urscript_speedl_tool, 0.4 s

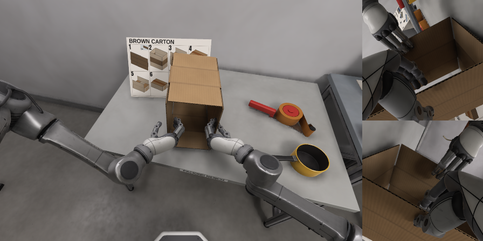R 130 544 402, -1 17 98, -100 0 -1, 0, tips 17 41 134, 25 55 135, 6 55 135, -11 54 131. L -54 540 402, -1 18 98, -100 0 -1, 42, tips 14 -24 133, 24 -81 135, 7 -83 135, -11 -84 131. Base. Head 0 52. Camera 1485, 0 79 62, 100 0 0

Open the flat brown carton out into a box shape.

speedl(in_tool([0.000, 0.000, 0.000, 0.00, 0.00, 0.00]), a=5) # right
rq_move(255) # right
set_thumb([0.000, 0.000, 0.000]) # right
set_index([0.000, 0.000, 0.000]) # right
set_middle([0.001, -0.002, 0.000]) # right
set_ring([0.000, 0.000, 0.000]) # right
speedl(in_tool([0.000, 0.000, 0.000, 0.00, 0.00, 0.00]), a=5) # left
rq_move(171) # left
set_thumb([0.002, -0.006, 0.003]) # left
set_index([0.001, 0.016, 0.002]) # left
set_middle([0.000, 0.013, 0.002]) # left
set_ring([0.000, 0.014, 0.000]) # left
set_base([0.000, 0.000, 0.000])
set_head([0.00, 0.00])
